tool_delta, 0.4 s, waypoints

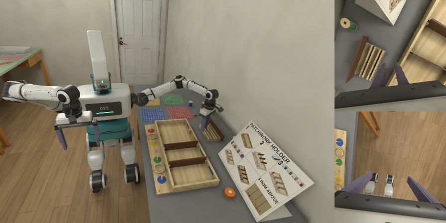R -355 578 586, 0 100 0, -96 0 -28, 128. L 303 707 933, -1 100 0, -68 0 -73, 30. Base. Camera 803, 4 53 84, 100 -7 0

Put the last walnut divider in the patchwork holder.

R500500500 L520390503501500551500 B500500500
